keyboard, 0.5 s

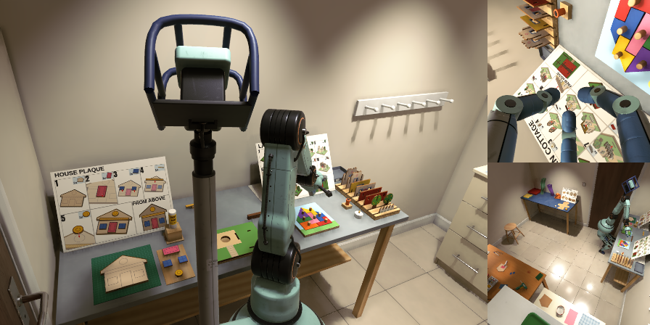R 348 699 1145, 40 57 72, -85 52 6, 26, tips 0 -20 147, 18 10 147, -18 11 147. Base. Camera 893, 3 47 88, 100 -6 0

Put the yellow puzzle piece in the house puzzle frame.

esc
